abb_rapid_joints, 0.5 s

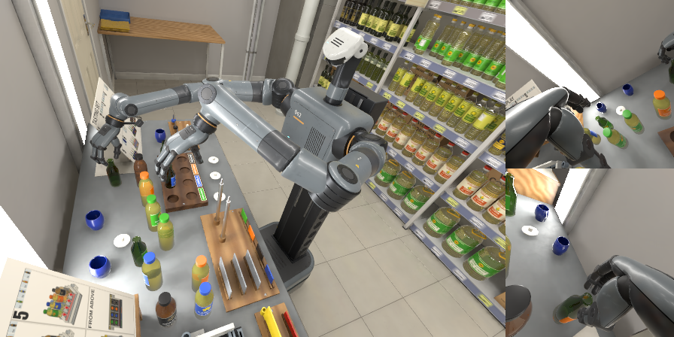R joints 64 54 -59 51 95 -51 -22, 752 -379 138, 0 0 -100, 91 42 0, 32, tips 17 22 123, 26 71 124, 6 71 124, -13 40 66. L joints 89 40 -58 85 -118 88 -120, 598 -29 338, 0 0 -100, -100 0 0, 96, tips 17 13 122, 29 -106 123, 6 -107 125, -18 -107 121. Torso joints 684. Base. Camera 786 492 815, -51 -58 -64, -82 54 17
T_ROB_R: MoveAbsJ [64.2,54.4,-58.7,51.2,95.2,-50.9,-22.4], vmax, fine, tool0;
T_ROB_R: g_MoveTo 32.2;
T_ROB_R: Set_thumb [16.6,22.3,123.3];
T_ROB_R: Set_index [25.7,70.9,124.5];
T_ROB_R: Set_middle [5.6,71.1,124.4];
T_ROB_R: Set_ring [-13.1,40.2,66.2];
T_ROB_L: MoveAbsJ [89.4,40.4,-57.9,84.9,-117.9,88.5,-120.3], vmax, fine, tool0;
T_ROB_L: g_MoveTo 96.0;
T_ROB_L: Set_thumb [16.9,12.6,122.0];
T_ROB_L: Set_index [29.1,-106.0,123.5];
T_ROB_L: Set_middle [5.6,-106.9,124.6];
T_ROB_L: Set_ring [-18.0,-107.0,121.0];
Set_torso [683.6];
Set_base [0.0,0.0,0.0];

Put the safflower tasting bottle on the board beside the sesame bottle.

T_ROB_R: MoveAbsJ [63.6,53.4,-58.5,49.9,95.2,-50.2,-23.3], vmax, fine, tool0;
T_ROB_R: g_MoveTo 22.3;
T_ROB_R: Set_thumb [16.6,27.3,123.3];
T_ROB_R: Set_index [25.7,66.8,124.4];
T_ROB_R: Set_middle [5.6,65.2,124.4];
T_ROB_R: Set_ring [-13.4,40.8,65.6];
Set_base [0.1,0.0,0.0];
